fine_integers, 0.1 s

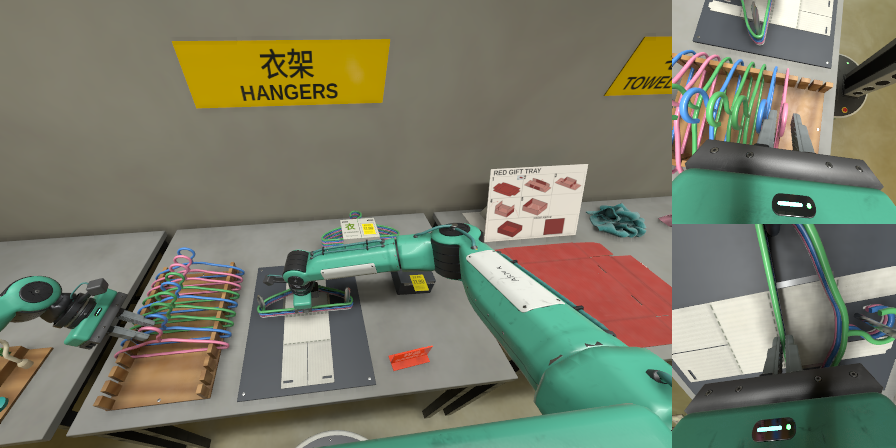R 526 48 33, 2 -1 -100, 100 0 2, 6. L 440 427 157, 2 -57 -82, -100 -1 -1, 22. Base. Camera 139 -6 744, 73 -8 -68, -11 -99 0
52630,4757,3281,22112,22098,91,591,43956,42697,15740,18793,-18774,6069,2158,0,0,0

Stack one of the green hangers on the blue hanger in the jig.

52615,4753,2683,22102,22080,139,0,43926,42405,15318,18801,-18779,6069,2158,-6,19,2
